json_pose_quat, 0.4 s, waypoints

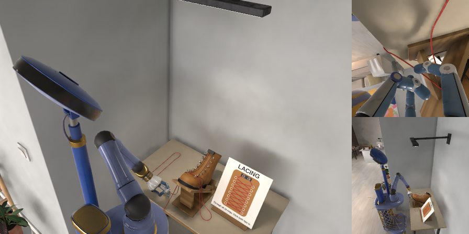R 365 79 869, 20 -75 -63, 71 -33 62, 24, tips 0 27 98, 15 8 133, -15 8 133. Base. Camera -470 -597 2174, 65 50 -57, 62 -78 2
{"arm": {"position": [0.365, 0.079, 0.869], "rotation": [0.423, 0.811, 0.394, -0.084], "gripper": 0.024, "thumb": [0.000, 0.027, 0.098], "index": [0.015, 0.008, 0.133], "middle": [-0.015, 0.008, 0.133]}, "base": [0.000, 0.000, 0.000]}

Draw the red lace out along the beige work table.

{"arm": {"position": [0.368, 0.070, 0.853], "rotation": [0.423, 0.812, 0.394, -0.084], "gripper": 0.025, "thumb": [0.000, 0.028, 0.099], "middle": [-0.015, 0.008, 0.132]}}
